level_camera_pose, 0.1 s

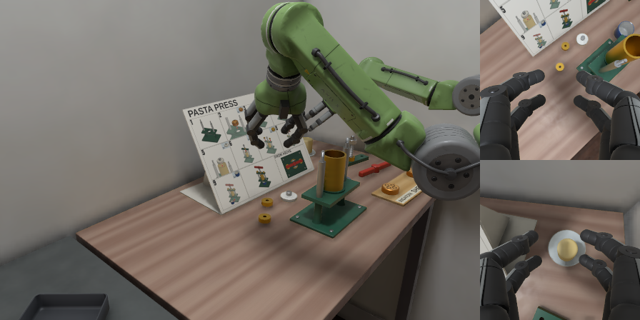R 246 391 1274, -58 72 38, 54 -1 84, 51, tips 19 -34 147, 18 33 146, -18 34 146, -18 -33 147. L 67 262 754, -5 86 51, 100 0 9, 38, tips 18 27 147, 18 -27 146, -18 -27 146, -18 27 146. Base. Camera 522, 0 39 92, 100 0 0
R561598568442572538554499584051t500500500i500500500m500500500r500500500 L517566438495586551600500509038t500500500i500500500m500500500r500500500 B500500500

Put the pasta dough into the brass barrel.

R558600574446571545564500577052 L517566438495586551600500509039
